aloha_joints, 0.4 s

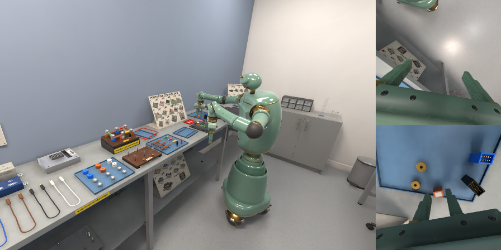R joints 66 63 -46 97 120 -126 -12, 510 -409 42, 0 0 -100, -99 13 0, 32. L joints 101 72 -78 121 137 -122 92, 433 331 123, 1 0 -100, -1 100 0, 110. Torso joints 226. Base. Camera 535 1407 627, 4 -93 -37, -100 -7 7
[1.768, 1.255, -1.365, 2.120, 2.385, -2.131, 1.611, 1.00, 1.152, 1.100, -0.809, 1.694, 2.086, -2.197, -0.209, 0.29, 0.226, 0.000, 0.000, 0.000]

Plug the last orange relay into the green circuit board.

[1.768, 1.255, -1.365, 2.120, 2.386, -2.132, 1.611, 1.00, 1.093, 1.085, -0.770, 1.691, 2.039, -2.169, -0.229, 0.29, 0.225, 0.000, 0.000, 0.000]
